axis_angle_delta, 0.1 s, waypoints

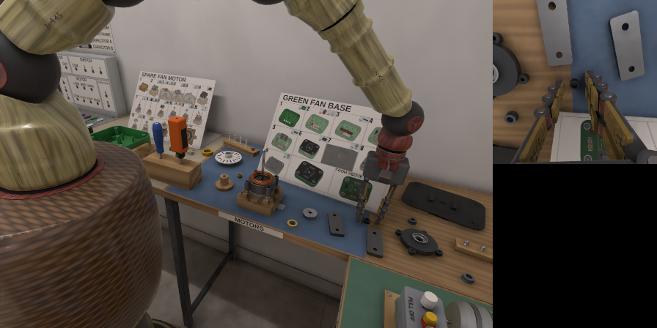R 397 -635 29, 0 1 -100, 11 99 1, 32. Base. Camera -242 -489 484, 83 28 -48, 33 -94 3

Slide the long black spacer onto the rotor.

position: 0.0 0.0 -0.4; rotation: -0.72 -0.53 -0.46 0.3
base: 0.1 0.0 0.0
